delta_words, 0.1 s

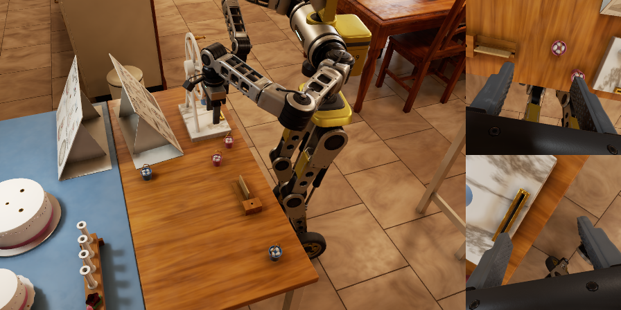R -10 936 1363, -23 97 12, 44 0 90, 72. L -59 774 977, -4 100 -1, -32 -1 95, 62. Base. Camera 1069, 1 70 71, 100 -1 0

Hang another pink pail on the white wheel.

R right 7 down 11 near 48 tipaway 1 cw 2 tipleft 2 L left 15 up 11 near 47 tipright 1 B500500500
